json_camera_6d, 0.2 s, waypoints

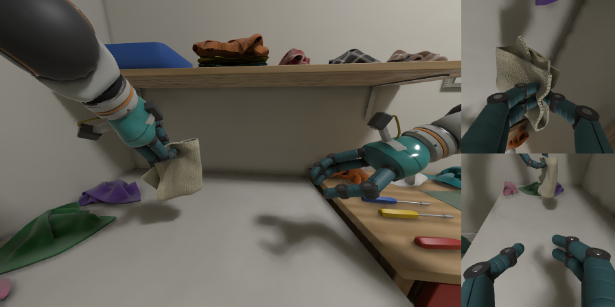R 184 58 300, -85 45 28, 12 -34 93, 41, tips 0 -30 145, 12 28 146, -12 28 146. L -145 -8 351, 9 42 90, -28 -86 43, 2, tips 0 13 144, 12 -6 146, -12 -5 146. Base. Head 3 17. Camera 1084, 0 -96 -30
{"right": {"position": [0.184, 0.058, 0.300], "rotation": [-0.520, -0.821, -0.235, 0.123, -0.344, 0.931], "gripper": 0.041, "thumb": [0.000, -0.030, 0.145], "index": [0.012, 0.028, 0.146], "middle": [-0.012, 0.028, 0.146]}, "left": {"position": [-0.145, -0.008, 0.351], "rotation": [-0.956, 0.290, -0.039, -0.278, -0.859, 0.430], "gripper": 0.002, "thumb": [0.000, 0.013, 0.144], "index": [0.012, -0.006, 0.146], "middle": [-0.012, -0.005, 0.146]}, "base": [0.000, 0.000, 0.000], "head": [0.052, 0.300]}

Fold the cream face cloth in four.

{"right": {"position": [0.184, 0.058, 0.300], "rotation": [-0.520, -0.821, -0.235, 0.123, -0.344, 0.931], "gripper": 0.041, "thumb": [0.000, -0.029, 0.145], "index": [0.012, 0.029, 0.147], "middle": [-0.012, 0.028, 0.146]}, "left": {"position": [-0.145, -0.009, 0.349], "rotation": [-0.913, 0.390, -0.116, -0.399, -0.800, 0.448], "gripper": 0.000, "thumb": [0.000, 0.005, 0.141], "index": [0.012, 0.001, 0.143], "middle": [-0.012, 0.001, 0.143]}, "base": [0.000, 0.000, 0.000], "head": [0.054, 0.301]}
